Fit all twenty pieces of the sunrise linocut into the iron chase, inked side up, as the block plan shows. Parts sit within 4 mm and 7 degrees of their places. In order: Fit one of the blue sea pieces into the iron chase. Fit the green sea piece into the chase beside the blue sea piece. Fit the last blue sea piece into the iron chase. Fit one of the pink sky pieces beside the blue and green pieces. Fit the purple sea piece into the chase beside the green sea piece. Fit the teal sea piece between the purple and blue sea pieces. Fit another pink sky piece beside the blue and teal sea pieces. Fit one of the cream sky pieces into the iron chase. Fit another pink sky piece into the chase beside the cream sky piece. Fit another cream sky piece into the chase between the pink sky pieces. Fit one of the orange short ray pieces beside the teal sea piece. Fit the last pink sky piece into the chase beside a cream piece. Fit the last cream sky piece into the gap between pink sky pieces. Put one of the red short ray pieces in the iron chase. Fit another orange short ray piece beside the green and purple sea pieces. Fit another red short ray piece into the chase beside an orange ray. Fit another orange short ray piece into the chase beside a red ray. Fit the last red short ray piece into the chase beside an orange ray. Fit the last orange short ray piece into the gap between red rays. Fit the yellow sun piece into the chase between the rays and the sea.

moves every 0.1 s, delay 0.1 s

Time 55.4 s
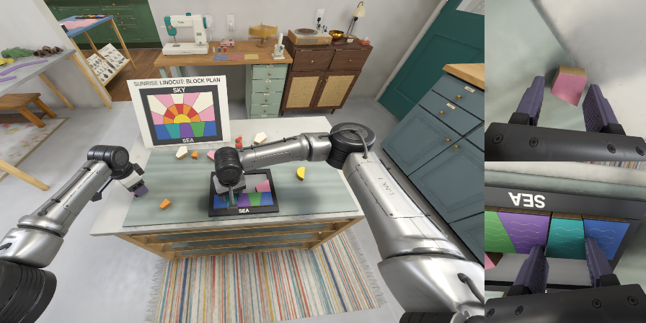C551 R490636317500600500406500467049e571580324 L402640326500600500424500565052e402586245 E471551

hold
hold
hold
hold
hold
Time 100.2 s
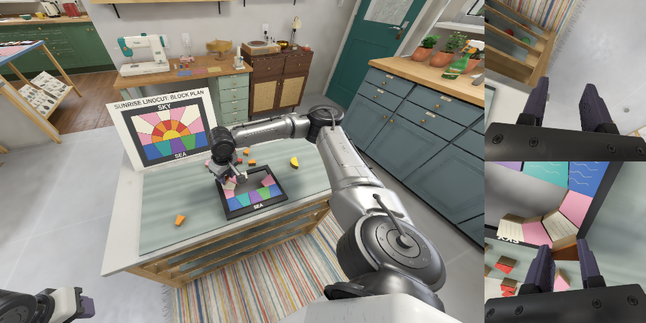C548 R484628343499600501432500427032e562577361 L405631247500600500423500436042e403585165 E440547

R524505483499519499500
R518505488499519500500
R512504492500520500500
R508504495500520500500
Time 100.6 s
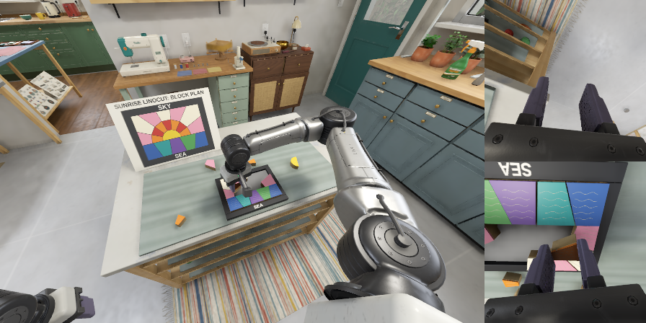C548 R494630337500600500414500449032e572578360 L405631247500600500423500436042e403585165 E440547

R504503498500522500500
R501501499499523500500
R500500500499519500500e499498500
R500500500500512500500
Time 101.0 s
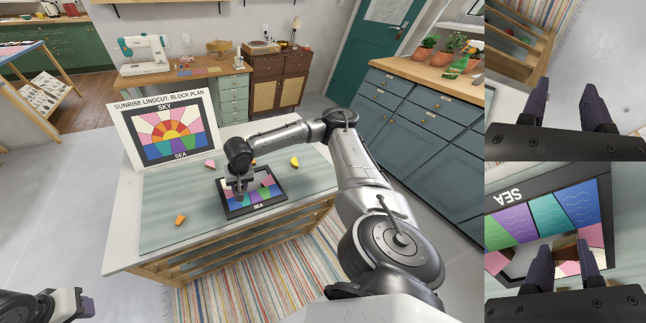C548 R495631336500600500402500479032e573578360 L405631247500600500423500436042e403585165 E440547

R500499500500506500500
R500500500
hold
hold
